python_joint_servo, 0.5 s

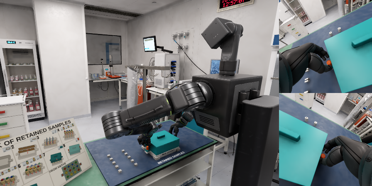R joints 79 33 -124 120 21 -64 129, 411 -59 973, -7 27 -96, 99 -13 -10, 24, tips 12 21 105, 20 57 106, 5 58 106, -8 34 53, -18 34 48. L joints 53 60 -95 125 16 -57 101, 411 163 973, -4 -27 -96, -99 -13 8, 24, tips 12 -21 105, 20 -58 106, 5 -57 106, -8 -34 53, -18 -33 48. Torso joints 906. Base. Camera -328 695 1515, 82 -53 -22, -54 -84 1
right.servo_j([1.378, 0.578, -2.158, 2.099, 0.363, -1.118, 2.245])
right.gripper.move(0.024)
right.move_thumb(0.012, 0.021, 0.105)
right.move_index(0.020, 0.057, 0.106)
right.move_middle(0.005, 0.058, 0.106)
right.move_ring(-0.008, 0.034, 0.053)
right.move_little(-0.018, 0.034, 0.048)
left.servo_j([0.925, 1.039, -1.656, 2.174, 0.287, -1.002, 1.767])
left.gripper.move(0.024)
left.move_thumb(0.012, -0.021, 0.105)
left.move_index(0.020, -0.058, 0.106)
left.move_middle(0.005, -0.057, 0.106)
left.move_ring(-0.008, -0.034, 0.053)
left.move_little(-0.018, -0.033, 0.048)
torso.move(0.906)
base.move(0.000, 0.000, 0.000)

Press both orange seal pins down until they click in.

right.servo_j([1.382, 0.579, -2.149, 2.035, 0.388, -1.060, 2.208])
right.move_index(0.020, 0.058, 0.106)
right.move_middle(0.006, 0.058, 0.106)
right.move_ring(-0.008, 0.034, 0.055)
right.move_little(-0.018, 0.033, 0.050)
left.servo_j([0.938, 1.014, -1.643, 2.104, 0.329, -0.963, 1.730])
left.gripper.move(0.025)
left.move_thumb(0.013, -0.021, 0.105)
left.move_index(0.020, -0.058, 0.105)
left.move_middle(0.005, -0.058, 0.106)
left.move_ring(-0.008, -0.034, 0.056)
left.move_little(-0.017, -0.032, 0.050)
